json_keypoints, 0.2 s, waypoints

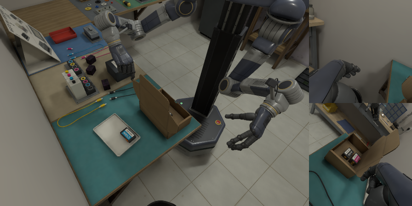R 478 -276 982, 9 -1 -100, 23 97 1, 49, tips 15 3 125, 15 90 125, 6 44 74, -10 40 66, -22 39 59. L 499 233 994, 33 -71 -62, -90 -43 0, 96, tips 15 12 123, 21 -106 124, 4 -106 125, -13 -107 122, -28 -104 102. Base. Camera 930 191 1562, -52 -35 -78, -57 82 1
{"right": {"points": [467.2, -274.9, 1101.8, 470.1, -309.8, 981.9, 485.8, -242.5, 982.6], "thumb": [14.7, 2.9, 124.6], "index": [15.0, 90.4, 125.4], "middle": [6.1, 43.6, 74.1], "ring": [-10.1, 39.9, 65.8], "little": [-21.7, 38.9, 59.5]}, "left": {"points": [458.6, 318.2, 1068.0, 446.3, 207.9, 994.3, 551.2, 257.4, 993.9], "thumb": [15.0, 12.0, 123.1], "index": [21.1, -105.7, 124.2], "middle": [4.0, -106.2, 125.3], "ring": [-12.5, -106.9, 121.5], "little": [-28.1, -104.4, 102.2]}, "base": [0.0, 0.0, 0.000]}

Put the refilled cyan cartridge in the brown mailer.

{"right": {"points": [517.2, -283.3, 1092.8, 520.3, -318.0, 972.9, 535.4, -250.9, 973.6], "thumb": [14.7, 3.2, 124.6], "index": [15.1, 90.1, 125.3], "middle": [6.1, 43.1, 73.7], "ring": [-10.1, 39.8, 65.8], "little": [-21.4, 38.9, 59.5]}, "left": {"points": [459.1, 318.6, 1067.3, 446.7, 208.2, 993.7, 551.6, 257.7, 993.2]}, "base": [0.1, 0.0, 0.000]}
